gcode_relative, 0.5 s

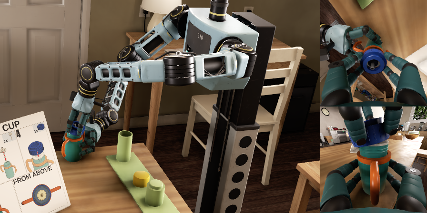R 578 73 50, 73 68 -11, 68 -73 1, 51, tips 19 -34 130, 19 34 131, -19 34 131, -19 -34 131. L 573 80 132, 17 -14 -97, 47 88 -5, 43, tips 19 29 131, 19 -30 131, -19 -30 131, -19 30 131. Base. Camera 948 1588 965, -37 -83 -43, -93 36 12

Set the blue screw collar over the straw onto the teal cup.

T1 G91 G1 X0.0 Y0.0 Z0.0 A0.0 B0.0 C0.0 S36.7
T2 G91 G1 X6.8 Y-5.2 Z-5.7 A7.2 B8.2 C0.5 S28.1
